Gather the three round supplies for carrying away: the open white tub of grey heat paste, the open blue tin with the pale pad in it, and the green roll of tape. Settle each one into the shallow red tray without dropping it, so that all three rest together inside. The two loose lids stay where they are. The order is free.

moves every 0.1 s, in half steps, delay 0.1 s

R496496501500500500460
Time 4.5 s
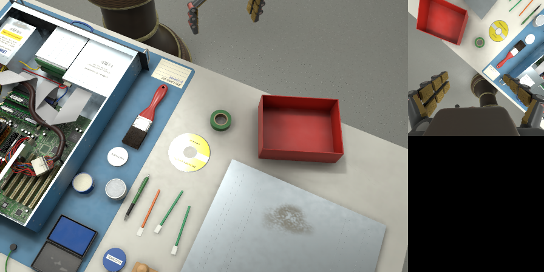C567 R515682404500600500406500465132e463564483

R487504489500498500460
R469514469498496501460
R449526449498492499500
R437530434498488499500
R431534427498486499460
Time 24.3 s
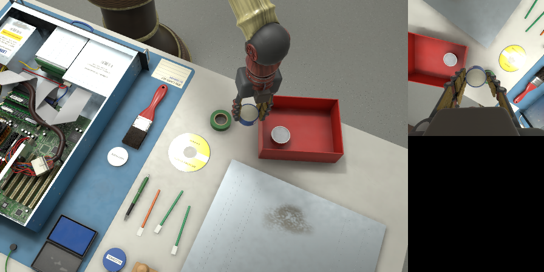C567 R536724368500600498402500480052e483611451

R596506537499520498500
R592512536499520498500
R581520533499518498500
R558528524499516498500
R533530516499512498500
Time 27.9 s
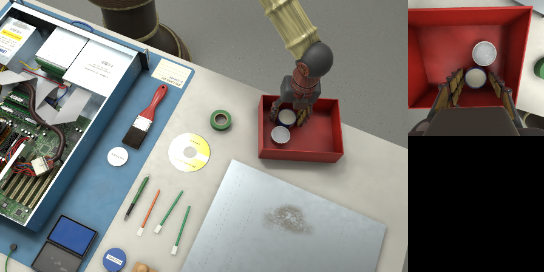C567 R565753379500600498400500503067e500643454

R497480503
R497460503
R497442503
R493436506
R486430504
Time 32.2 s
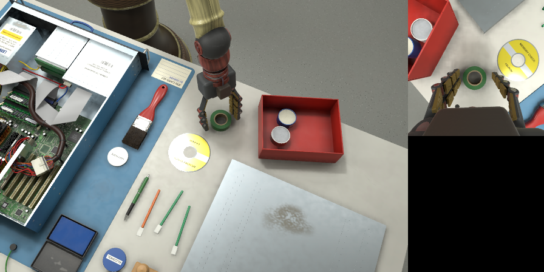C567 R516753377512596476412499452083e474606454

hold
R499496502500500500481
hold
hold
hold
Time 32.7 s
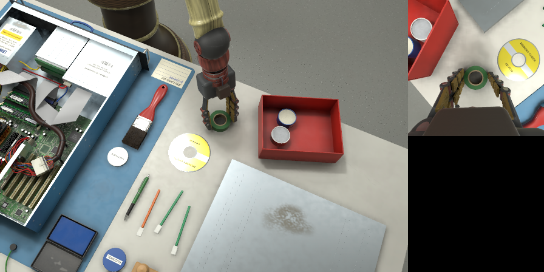C567 R516753377512596476412500452061e474606454

hold
hold
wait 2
R498472501
R502446499
R512420499
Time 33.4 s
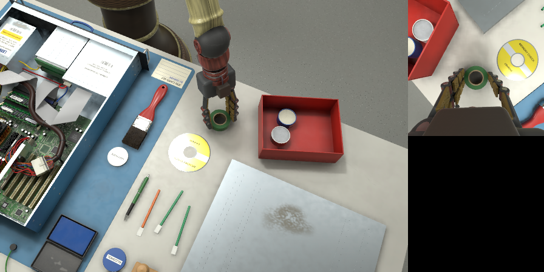C567 R516750377513596476412500452060e473605455

R525412500
R544410495
R560420493500498500500
R576440490500496500500
R588454489500494500500
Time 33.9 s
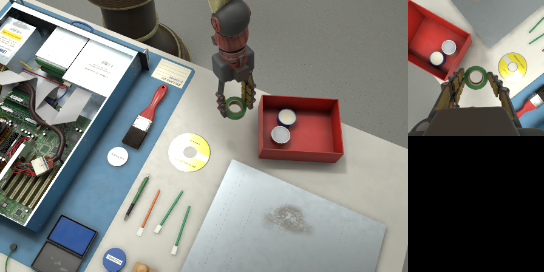C567 R527729376513596476412500452060e475595461

R594470488
R596480487499496498500
R598490489499494498500
R598496489499494498500
R598500489499494498500
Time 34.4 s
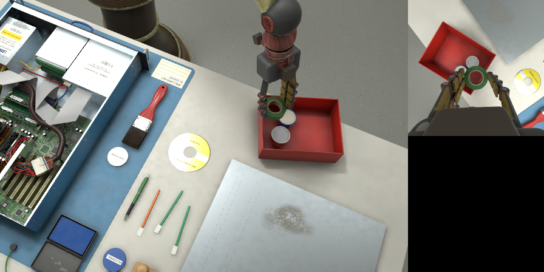C567 R553724373513597478415499448060e486602461

R596506489499494498500
R588512489498494499500
R578520492
R554526494497496497500
R532530498
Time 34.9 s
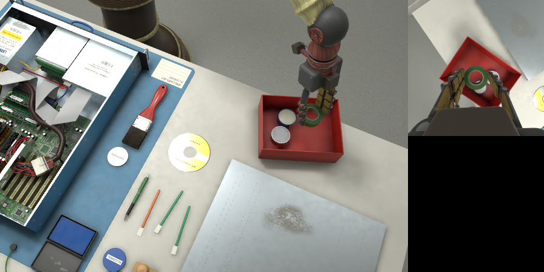C567 R579730370514597478417499444060e501626458

R510518499499498498500
hold
hold
hold
R499526502
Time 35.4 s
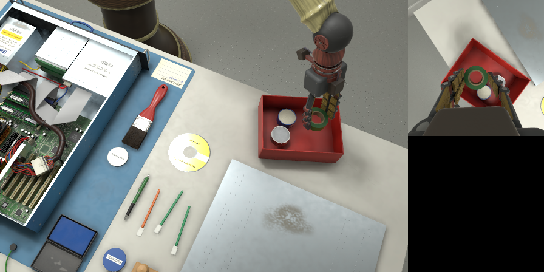C567 R580732370515596478418500443060e502630458

R502552499
R501570502
R498558501
R495548503
R493538506
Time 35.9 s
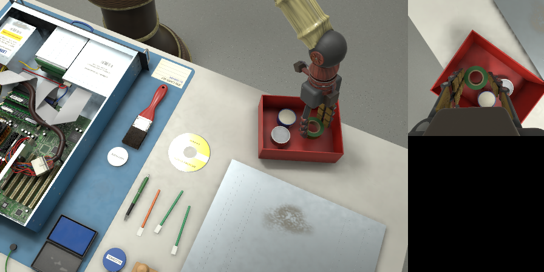C567 R581747369514597478418499443060e503641457

R495528505
R495520503
R495508503
hold
hold
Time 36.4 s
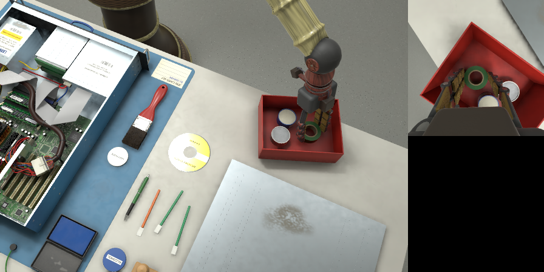C567 R581752369515596478418500443060e503647457

R495504505500500500515
hold
hold
hold
R495498503
hold
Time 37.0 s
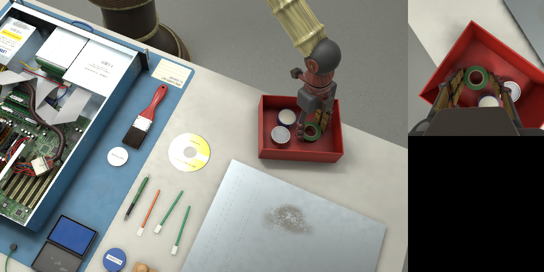C567 R581753369515596478418500443073e503648457

hold
hold
R495480505
R497458503
R497428503
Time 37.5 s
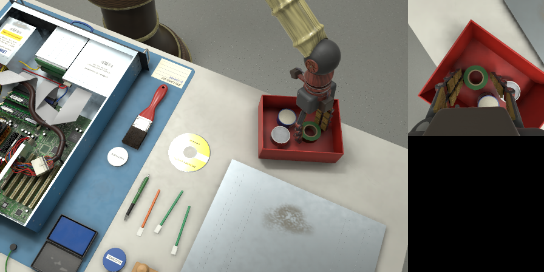C567 R581752369515596478418500443075e503644457

R495412503
R495400503500500500534
R495398503
R497402503
R497410503
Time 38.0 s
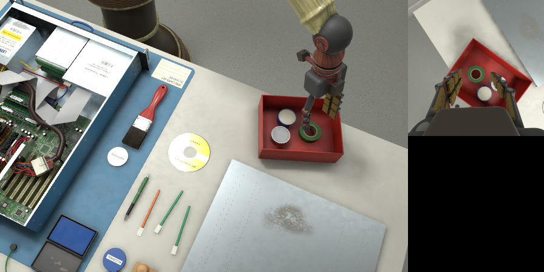C567 R581731369515596477418500443075e502629458

R497422503
R497438503
R497458503
hold
hold
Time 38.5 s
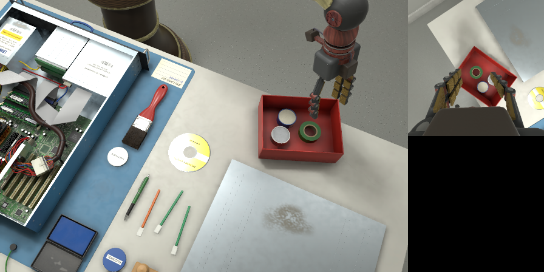C567 R581714369515596478418500443078e500619460

hold
hold
R495494503
hold
hold
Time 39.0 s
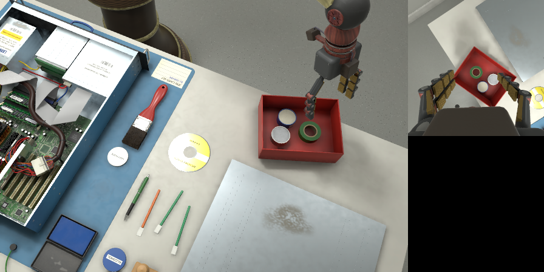C567 R581713369515596478418499443109e500619460

hold
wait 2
R495494503
R493494504
hold
hold
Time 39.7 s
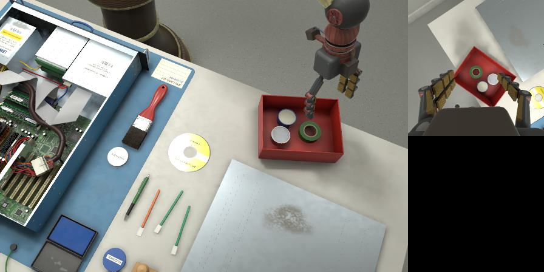C567 R581713370515596478418499443109e500619460

hold
hold
hold
hold
hold
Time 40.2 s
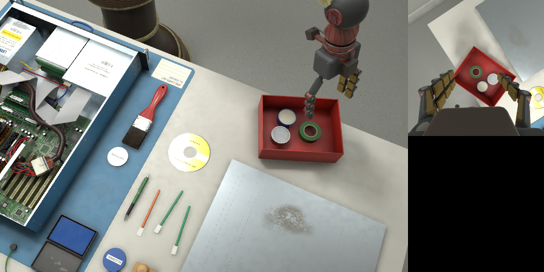C567 R581713370515596478418499443109e500618460

hold
hold
hold
hold
hold
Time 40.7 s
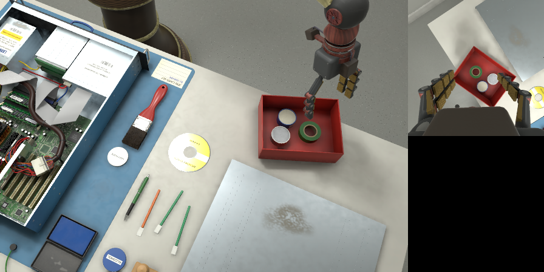C567 R581713370515596478418499443109e500618460

done
